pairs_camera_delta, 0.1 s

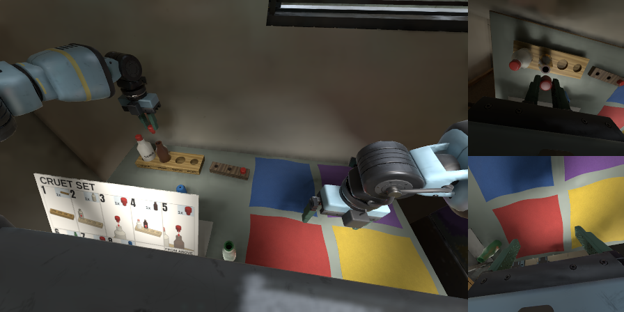R 241 161 427, 0 67 74, 99 10 -9, 110. L -308 -112 635, 1 67 74, 99 10 -11, 23. Base. Head 8 48. Camera 1408, 0 -67 -74

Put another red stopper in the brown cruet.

R: position x=+0 y=+0 z=+0 | L: position x=+0 y=+13 z=+14 grip=-22
